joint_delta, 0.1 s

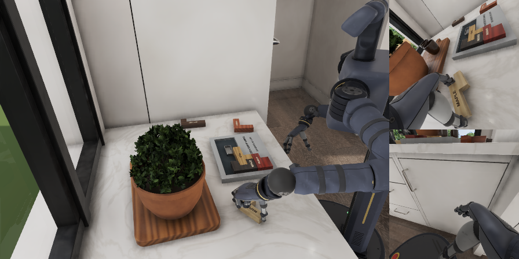R joints -31 21 -10 125 55 -63 -12, 236 -73 712, -33 49 -81, 83 56 -1, 96, tips 15 -12 123, 21 106 124, 4 106 125, -13 107 122, -28 104 102. L joints 92 122 -99 101 116 -58 -51, 283 591 915, 0 0 -100, -93 36 0, 84, tips 15 2 125, 24 -96 125, 7 -96 125, -9 -40 59, -21 -39 54. Torso joints 655. Base. Camera 100 1248 1649, 41 -74 -53, -89 -46 -6

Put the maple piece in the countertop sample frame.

L499500505500500496502485t501476501i499514501m499512500r500499498l500500499 B500500500
